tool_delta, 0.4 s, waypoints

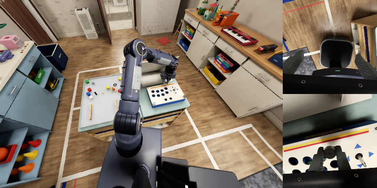R 213 647 548, 0 100 0, 100 0 8, 25. L -467 378 -148, 0 100 0, 12 0 99, 110. Base. Head -83 57. Camera 754, 0 83 55, 100 0 0

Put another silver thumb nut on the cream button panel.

R523595495500500467475 L500500500500500500500 B500500500 E501500
